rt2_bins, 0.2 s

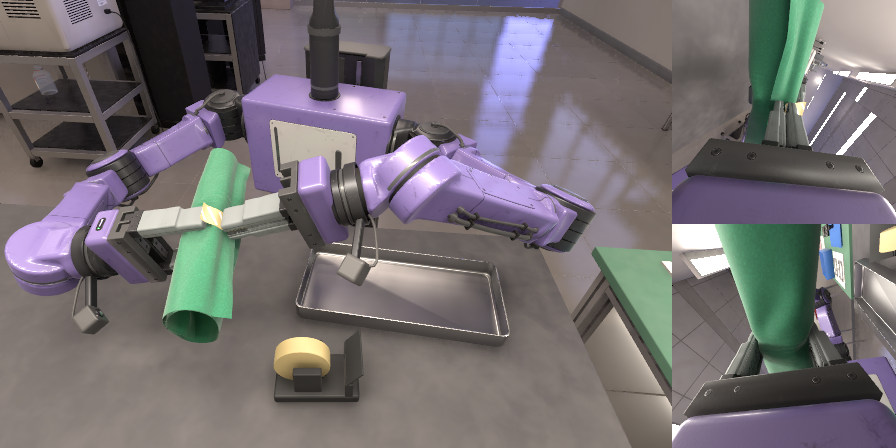R 546 36 254, -34 93 17, -23 9 -97, 61. L 535 72 279, 30 -90 -30, 26 -22 94, 5. Base. Camera 817 289 566, -72 -24 -65, -33 94 1

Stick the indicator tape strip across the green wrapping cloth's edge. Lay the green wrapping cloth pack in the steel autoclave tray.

0 128 128 128 128 128 128 115 129 125 123 125 128 129 255 128 128 128
